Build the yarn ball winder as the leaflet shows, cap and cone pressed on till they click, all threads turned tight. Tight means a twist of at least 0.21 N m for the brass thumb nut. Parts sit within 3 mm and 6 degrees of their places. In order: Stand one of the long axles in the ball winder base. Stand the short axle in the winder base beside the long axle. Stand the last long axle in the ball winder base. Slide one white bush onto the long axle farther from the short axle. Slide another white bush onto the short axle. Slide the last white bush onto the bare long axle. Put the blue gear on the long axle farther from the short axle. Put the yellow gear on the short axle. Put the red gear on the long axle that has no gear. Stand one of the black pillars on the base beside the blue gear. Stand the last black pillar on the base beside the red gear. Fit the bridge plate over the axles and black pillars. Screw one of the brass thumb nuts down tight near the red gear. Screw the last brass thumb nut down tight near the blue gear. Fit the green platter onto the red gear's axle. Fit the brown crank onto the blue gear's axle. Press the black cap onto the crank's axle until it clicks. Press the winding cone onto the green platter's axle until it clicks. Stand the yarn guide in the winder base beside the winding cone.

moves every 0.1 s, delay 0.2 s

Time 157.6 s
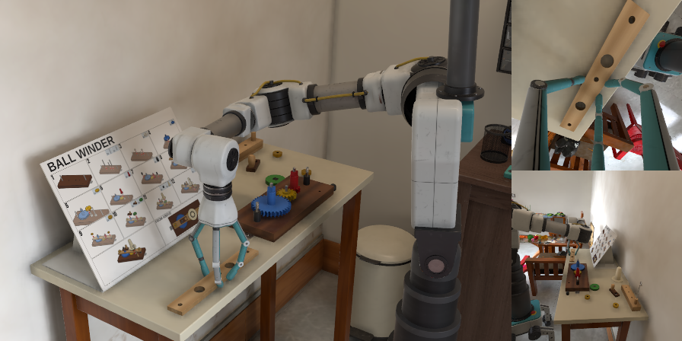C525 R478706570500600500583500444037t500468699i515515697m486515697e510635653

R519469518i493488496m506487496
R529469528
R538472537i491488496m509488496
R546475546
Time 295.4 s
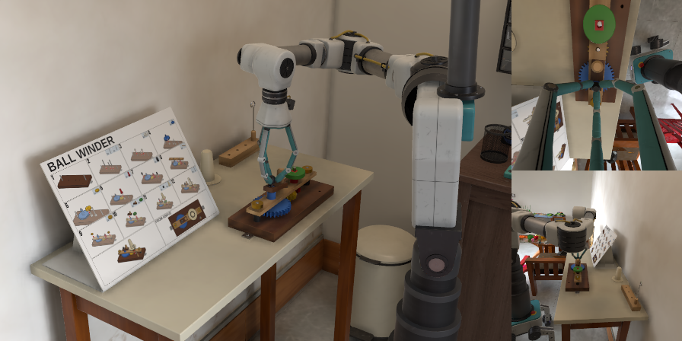C525 R508679641500600500549500413013t500486699i510506699m488506699e562618710

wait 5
R501500498
R501501498
R501502498
R501503498
R501504499
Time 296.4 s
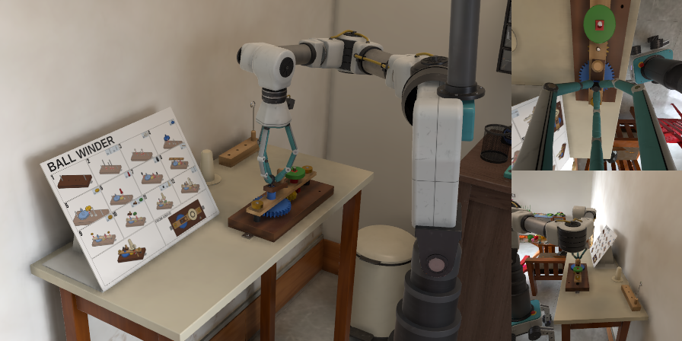C525 R508679641500600500549500413013t500486699i510506699m488506699e562619710

R501504499
hold
Rt500507497i495495498m507494497
hold
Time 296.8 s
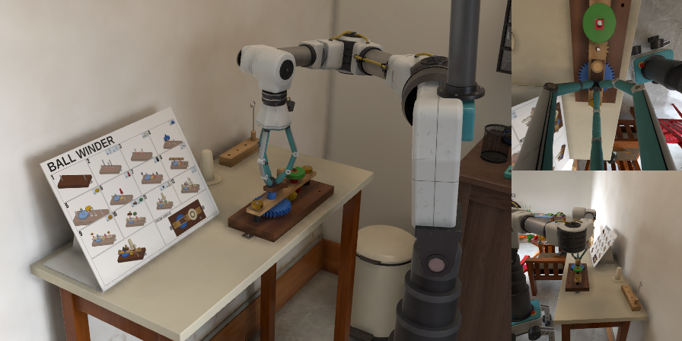C525 R508681641500600500549500413013t500486699i510506699m488506699e562619710

hold
hold
R500501498
R499503498t500505499i495497498m506496498
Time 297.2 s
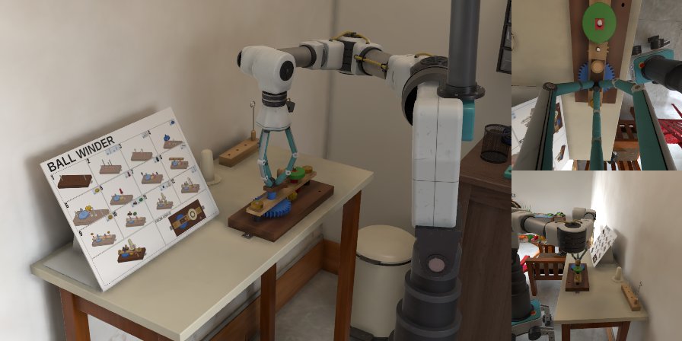C525 R508681641500600500549500413013t500486698i510506699m488506699e562619710

Rt500502500i498499500m502499500
Rt500499500i501500500m499500500
R501500499i501500500m499500500
Rt500498500i502501500m498501500
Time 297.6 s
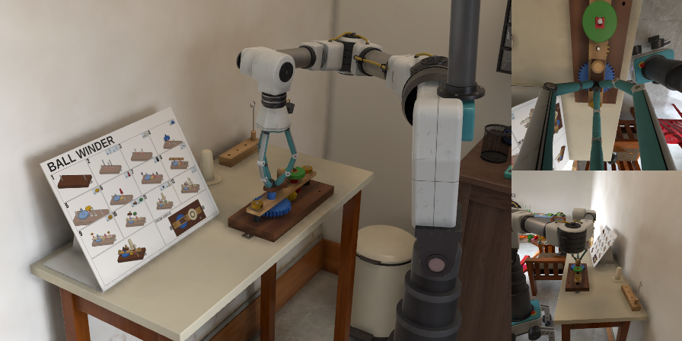C525 R508682641500600500549500413014t500486699i511506699m488507700e562620710

Rt500498500i502501500m498501500
Rt500497500i503502500m497502500
Rt500499500
hold
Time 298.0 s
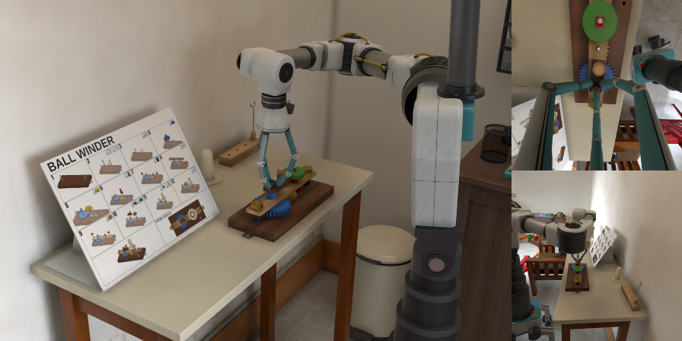C525 R508682641500600500549500413019t500483699i513507699m486508699e562620710

Ri503501500m499501500
Rt500499500
Ri502501500
hold
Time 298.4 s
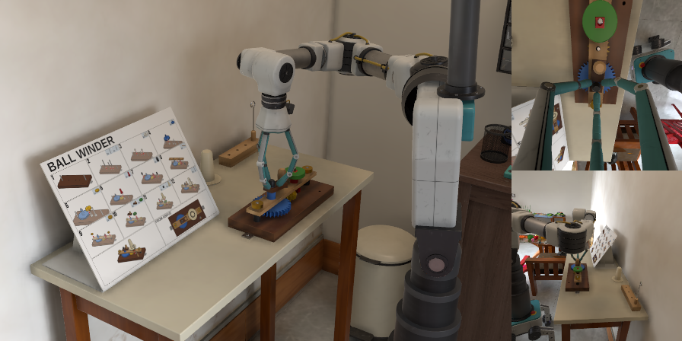C525 R508682641500600500549500413024t500482699i516509699m483510700e562620710

hold
R500492498t500499500m499500500
R500485498
R500482498i500501500
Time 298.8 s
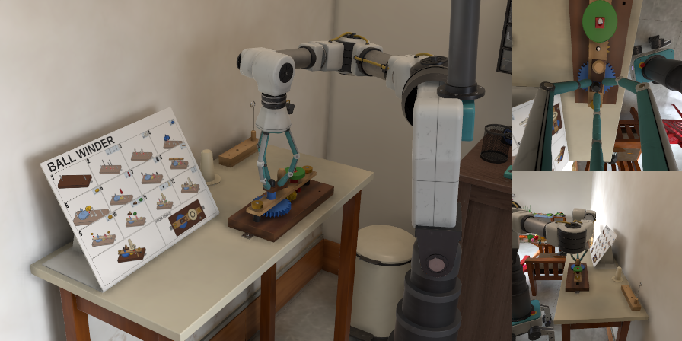C525 R508682641500600500549500413026t500481699i517509700m483510700e562620710

R501485499t500499501
R501491499
hold
hold
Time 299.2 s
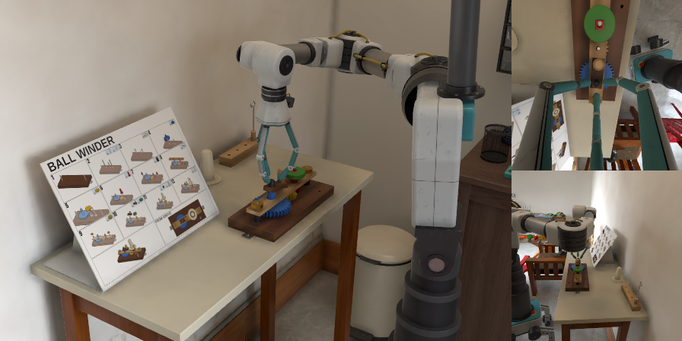C525 R508677641499600500549500413028t500480700i517510700m482510700e562618710

Rt500504500i498498500m503499500
Rt500506500i496497500m505498500
Rt500506500i496497500m505498500
Rt500506500i495498500m504497500
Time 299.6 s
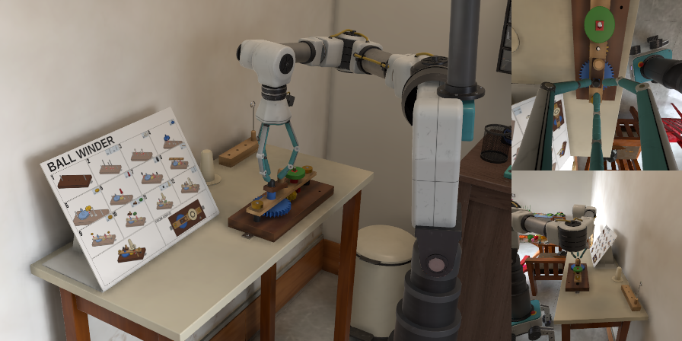C525 R508677641500600500549500413021t500483700i515509700m485509700e562618710

Rt500506500i495498500m504497500
Rt500506500i496498500m504497500
Rt500506500i496497500m505497500
Rt500506500i496497500m505497500
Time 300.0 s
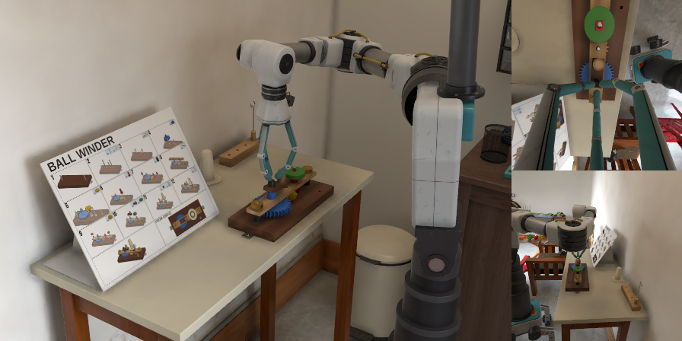C525 R508677641500600500549500413007t500492700i509506700m490505700e562618710

Ri496497500m505497500
R501503499i495497500m505497500e505498502
R501506499t500506498i495497498m505497498
R501509500t500507497i494496497m507496497
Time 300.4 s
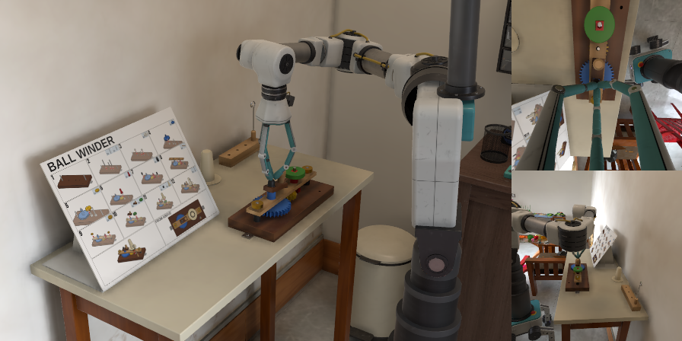C525 R508677641500600500549500413000t500495701i506504700m494504701e562618710

R501509500t500506498m506496497
R501511500t500509497i490493496m511493495
R501513500
R501516501i490493496
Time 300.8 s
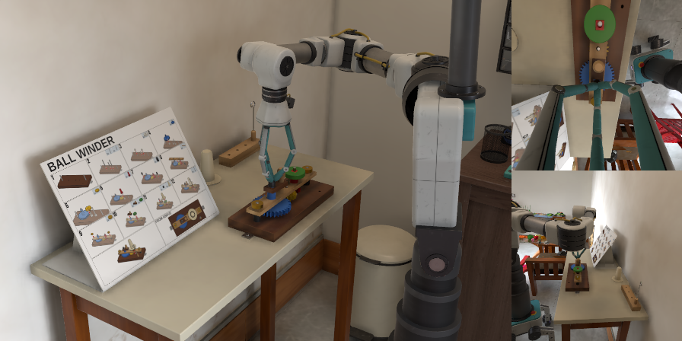C525 R508679641499600500549500413000t500497699i506504700m495505700e562618710

R502517501
R502518501
hold
hold
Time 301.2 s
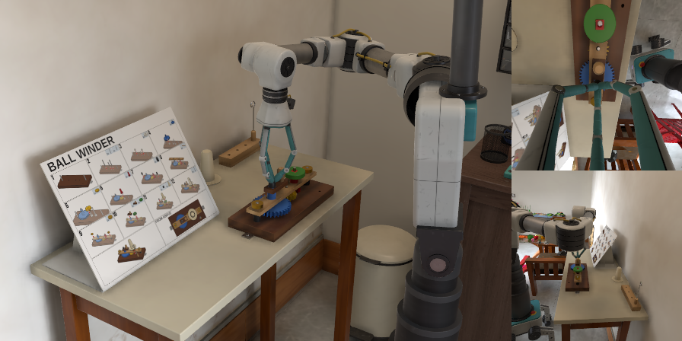C525 R508679641499600500549500413000t500498698i506506699m494506699e563618710

R501513501
R501508500m511491496
R500502499t500503499i494494497m507494497
R499496499t500498500i498497499m502496499
R497489502t500488501i506502500m494501500
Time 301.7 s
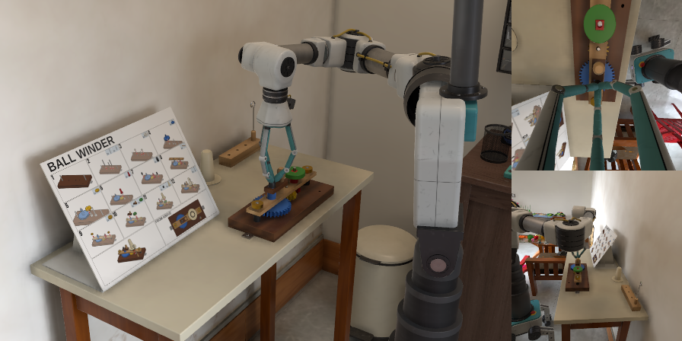C525 R508679641499600500549500413000t500498699i506505699m494506699e563618710

R493482507t500483501i512505500m488505500
R486480517500501500500t500481500i515508500m485509500
R479484527500502500500t500483500i516509500m484509500
R470491538500503500500t500486500i513508500m487508500
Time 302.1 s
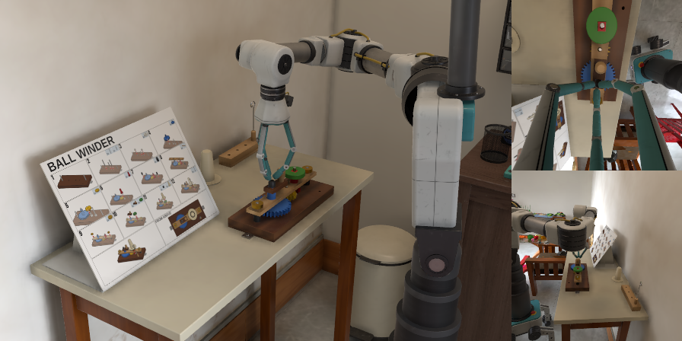C525 R506676643500600500549500413021t500482700i514508699m486508699e562617710

R464496546500504500500t500492500
R458499554501505500500
R454501559501506500500
R452502561501507500500e494497498
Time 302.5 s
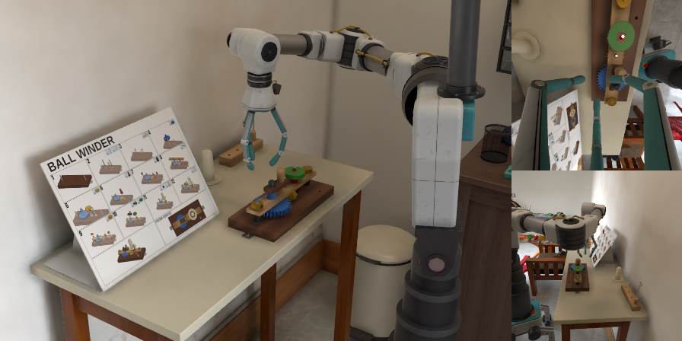C525 R496673656500600499546499411055t500466699i529517699m471517699e564616711

R452503562501507501500
R454503560501507501500
R457504555501506501500
R462506548
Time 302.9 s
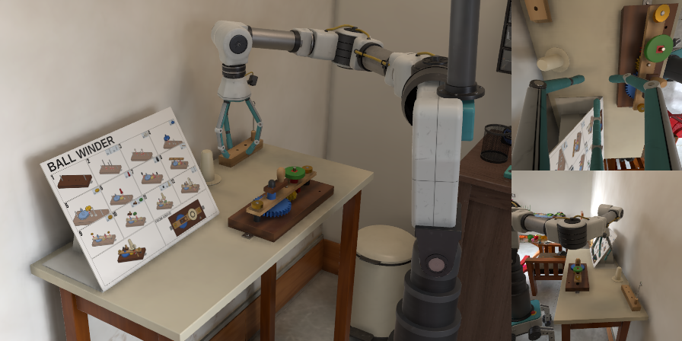C525 R480674676501600499539499408056t500465699i530517699m470517699e560615709

R468508540501503501500
R475511532
R482513523501502501500
R489514514
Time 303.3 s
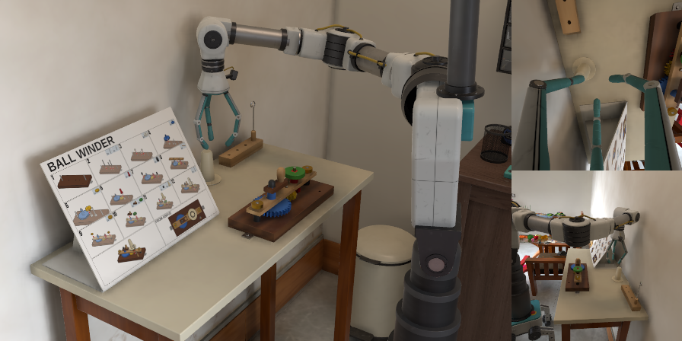C525 R467676692501600499534499406056t500465699i530517699m470517699e554615706

R494511506
R498507502
hold
hold
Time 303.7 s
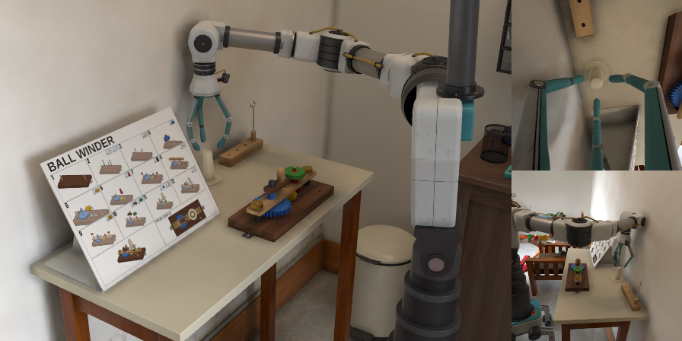C525 R463681697500600499533499406056t500465699i530517699m470517699e552617705

hold
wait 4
R501502498
R501507498
R501514498
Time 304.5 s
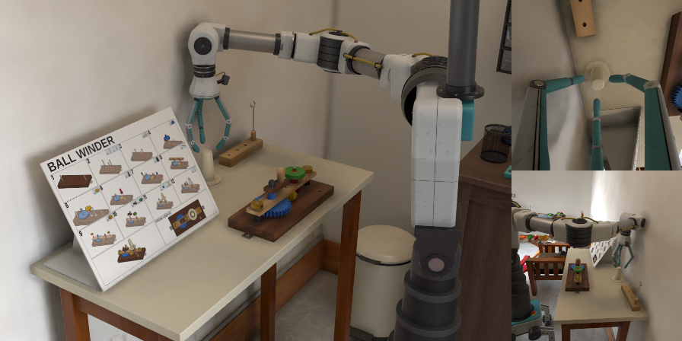C525 R463682698500600500533500406056t500465699i530517699m470517699e552617706

R501520499
R501526499
R501531499
R501534499
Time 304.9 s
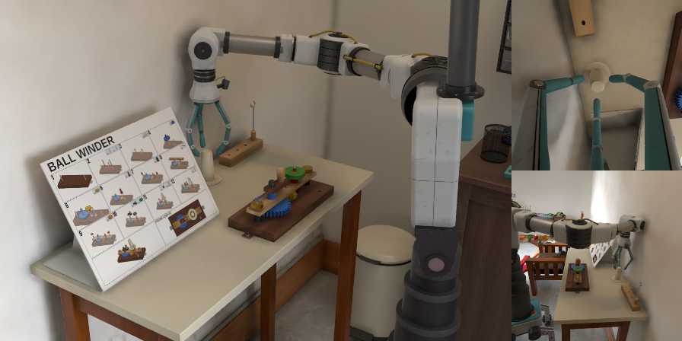C525 R463687698500600500533500406056t500465699i530517699m470517699e552619705

R501533499
R501529499
R501523498t500503500i498499500m502499500
R501517498t500505500i496497500m504497500
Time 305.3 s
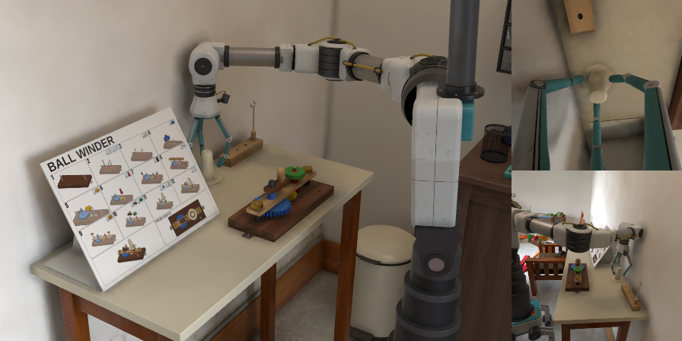C525 R463698698500600500533500406056t500465699i530517699m470517699e552624705

R500511499t500505500
R501506499t500505500i496498500m504497500
R501502499t500505500i496498500m504498500
Rt500505500i496498500m504498500
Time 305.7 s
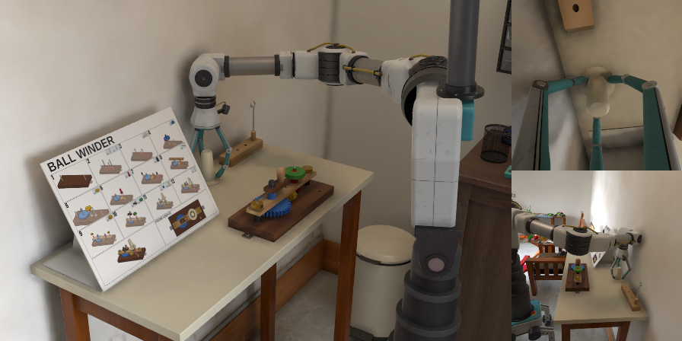C525 R463704698500600500533500406047t500471699i526515699m474515699e552626705

Rt500505500i496498500m504498500
Rt500505500i500500501m504498500
Rt500503499i496497499m504498499
Rt500506498i490493497m509494497
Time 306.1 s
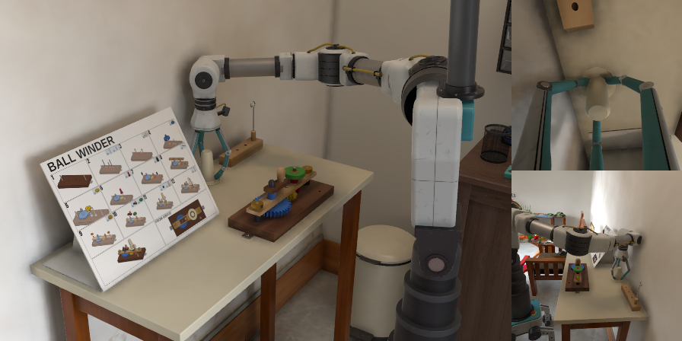C525 R463705698500600500533500406038t500477700i523514700m478513700e552626705

hold
R504495497i490495497
R509488494
R518480489
R527475484500501500500t500507498m509495497
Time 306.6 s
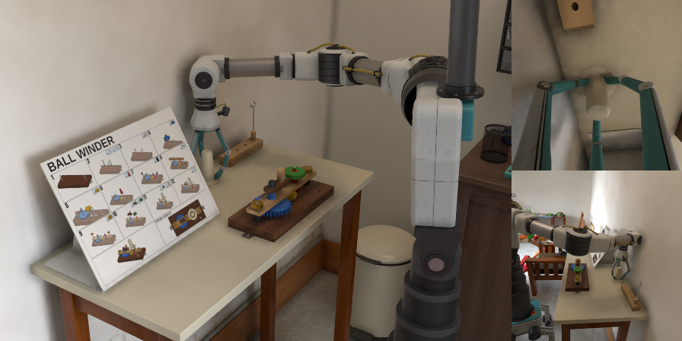C525 R464704697500600500533500406036t500477699i522513699m478512699e553626705

R537472479500502500500m510495497
R545469475500504500500
R553466470500504500500i490494497e539485516
R560464466500505500500
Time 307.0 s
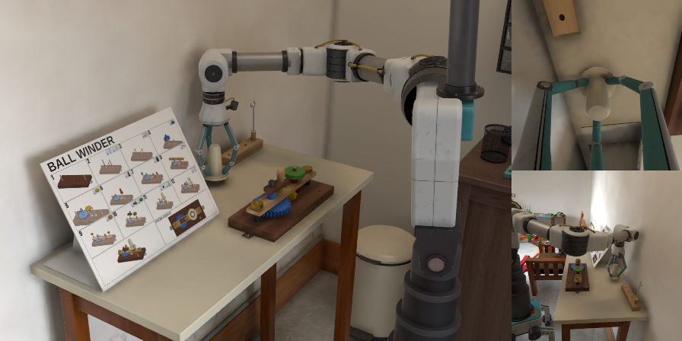C525 R472697693500600500532500405036t500477699i522513699m478512699e562623710

R564462463500506499500
R567462462499506499500
R565463463499506499500
R562465465499505499500
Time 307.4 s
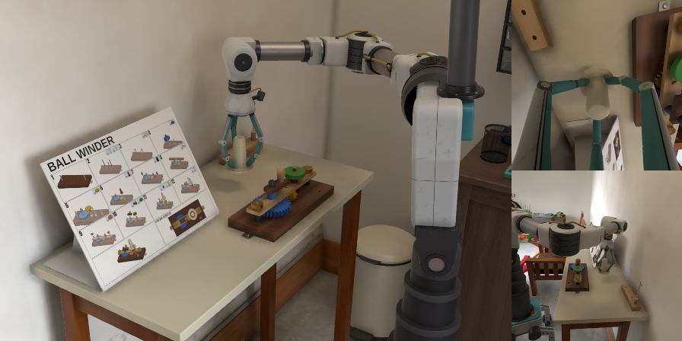C525 R492685682499600501526501403036t500477699i522513699m478512699e577618715

R557471468499504498500
R552478471499503498500
R543490475
R533502481500502499500
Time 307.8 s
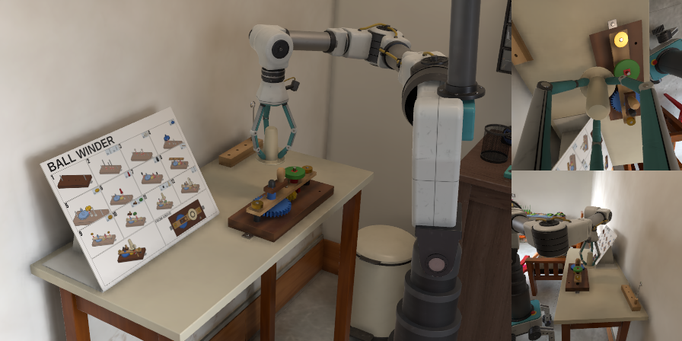C525 R512675671499600500520501402036t500477699i522513699m479512699e588615717

R522511486
R512513492
R505510496
R502505498
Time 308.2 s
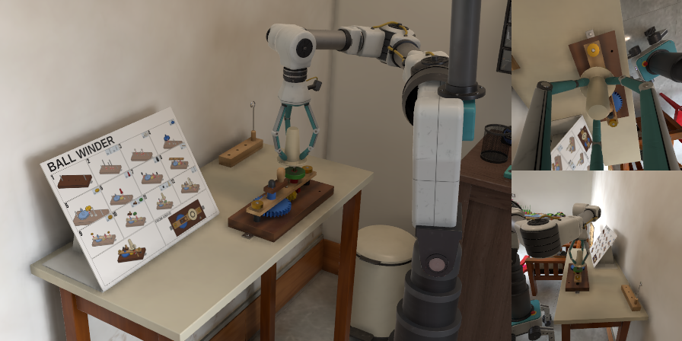C525 R522676665500600501518501402036t500477699i522513699m479512699e593615717

hold
hold
hold
hold
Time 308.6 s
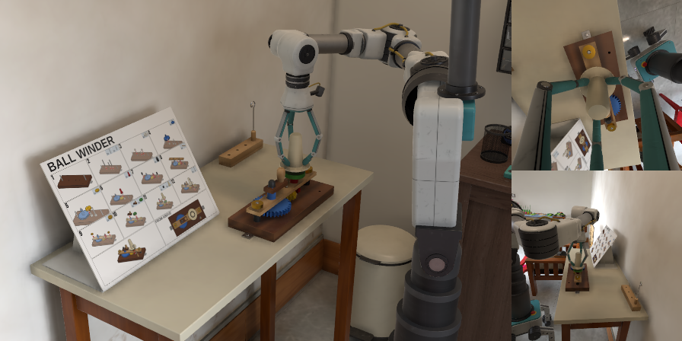C525 R523678665500600500518500402036t500477699i522513699m478512699e594615717

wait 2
R500499498
R500500498
R500502498
R500503498
R500504498
R500503499
R501502499
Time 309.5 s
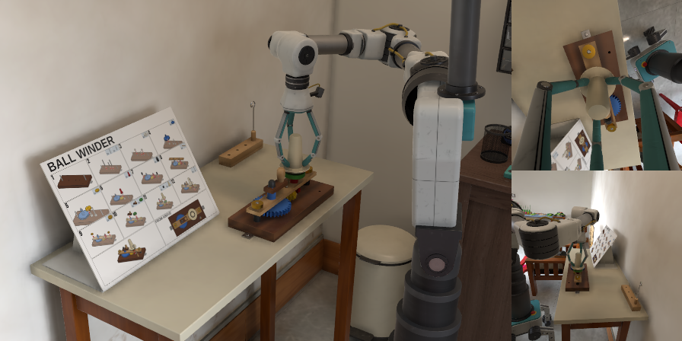C525 R523679665500600500518500402036t500477699i522513699m478512699e593615717

hold
hold
hold
R500501498t500508498i488493496m512494496
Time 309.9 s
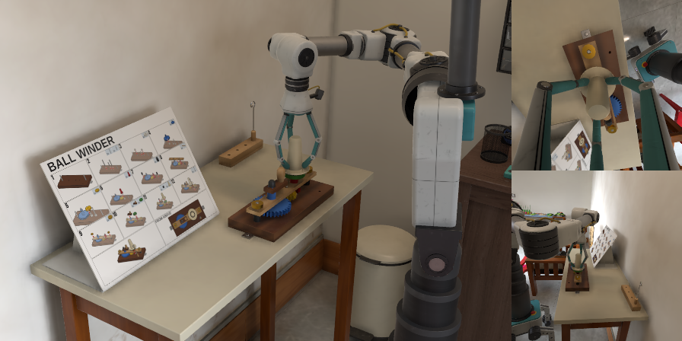C525 R523680665500600500518500402036t500477699i522513699m478512699e594615717

R500503498t500512497i483490495m517491495
R500504498i483490494
R501504499
R501505499
R502508500
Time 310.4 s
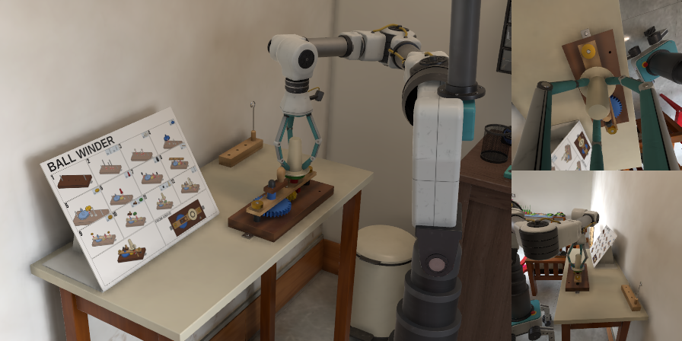C525 R523681665500600500518500402035t500477699i521512699m479512699e593616717

R502511500m517491495
R502513500
R502516500
R502517501
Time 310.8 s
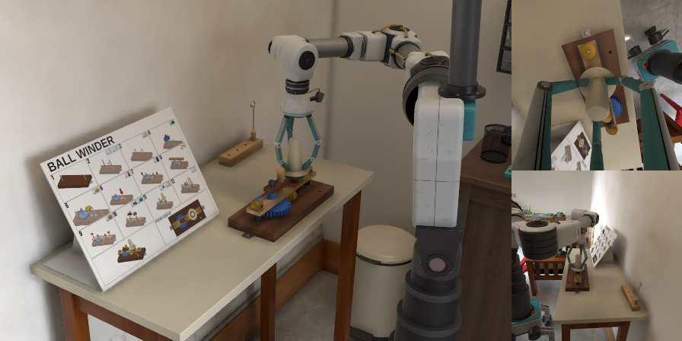C525 R523682665500600500518500402035t500478699i521512698m479512699e594616717

R502517501
hold
hold
R502512500
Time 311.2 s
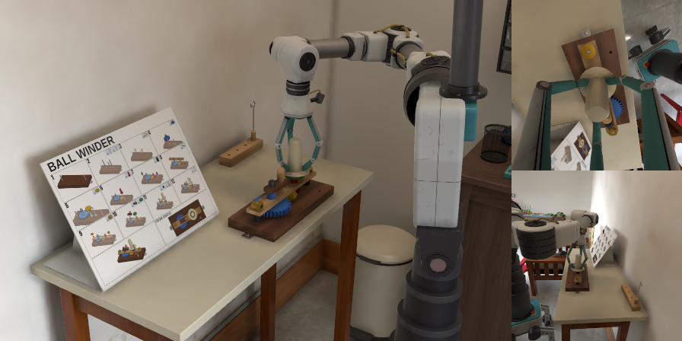C525 R523682665499600500518501402035t500477698i522512697m479512698e595616717

R501508499
R500503498
R500499498t500509498i487493497m512493497
R500499498t500503499i496498499m504498499
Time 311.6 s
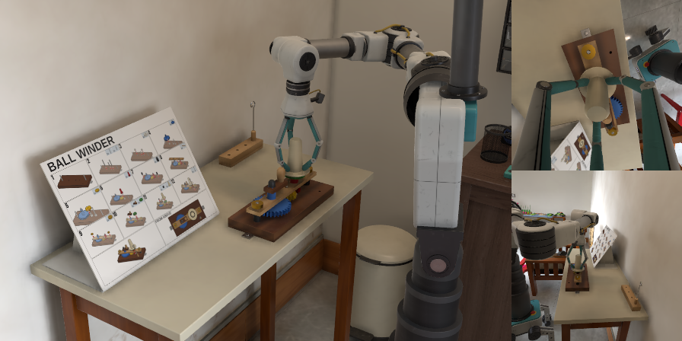C525 R523682665499600500518500402035t500477698i522512698m479512698e594616717

R501500498t500499500i501500500m500500499
Rt500499500i501500500m499500500
Rt500498500i501501500m499501500
Rt500498500i502501500m498501500
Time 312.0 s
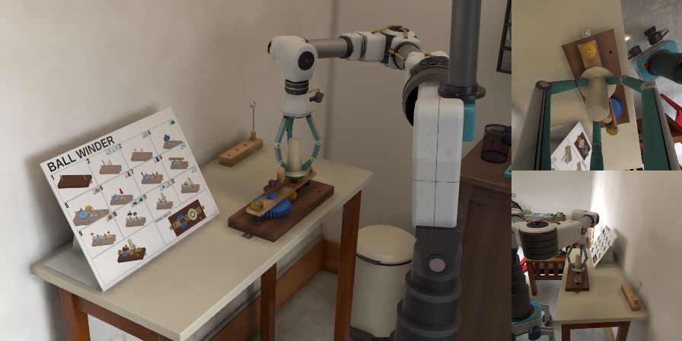C525 R523682665500600500518500402038t500476698i523513698m478513698e594616717

Rt500496500i503502500m497502500
hold
Rt500498500
hold
